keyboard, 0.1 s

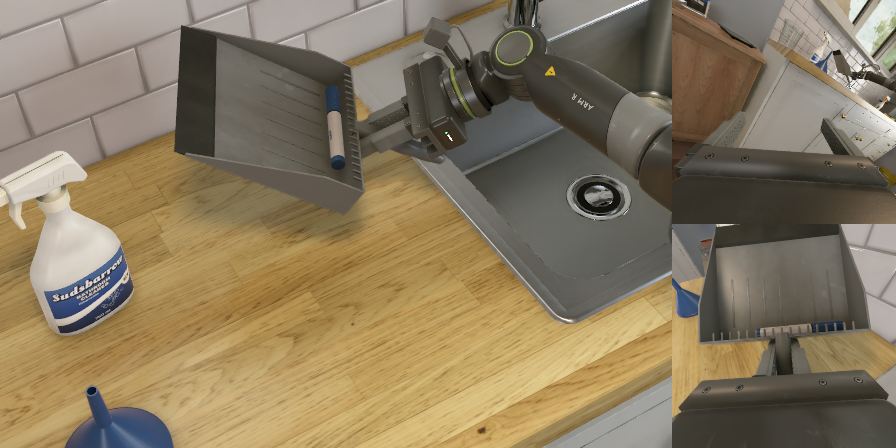R -25 905 942, -89 46 -5, -6 0 100, 18. L -369 1107 -91, -14 7 99, 89 -43 16, 110. Camera 1917, -4 74 67, 100 6 0

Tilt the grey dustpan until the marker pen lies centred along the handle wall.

R> d1 x18
